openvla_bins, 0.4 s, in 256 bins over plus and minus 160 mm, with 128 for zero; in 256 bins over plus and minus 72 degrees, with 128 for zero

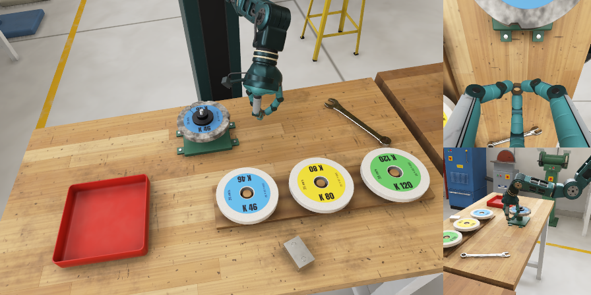R 113 -101 855, 8 63 78, 38 -74 56, 15, tips 0 -17 152, 14 8 152, -13 7 152. Base. Camera 697, -9 -63 -77

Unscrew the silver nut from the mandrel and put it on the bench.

135 156 163 128 128 128 0 128 130 126 125 127 127 131 126 126 128 128 128
